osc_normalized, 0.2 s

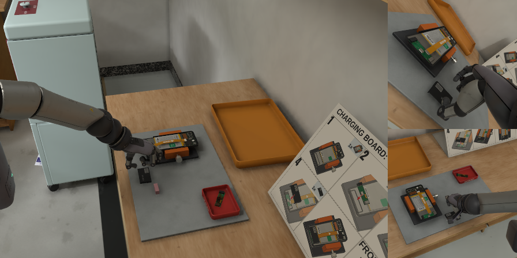R 480 -44 859, 4 0 -100, 100 -3 4, 26, tips 13 13 91, 13 66 92, 5 37 62, -8 34 55. Base. Camera 383 -870 1574, 22 78 -58, 96 -27 1

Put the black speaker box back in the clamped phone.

[-0.003, 0.001, -0.012, 0.001, 0.001, -0.025, 0.36, 0.000, 0.000, 0.000, 0.000, 0.000, 0.000, 0.000, 0.000, 0.000, 0.000, 0.000, 0.000, 0.000, 0.000, 0.000]
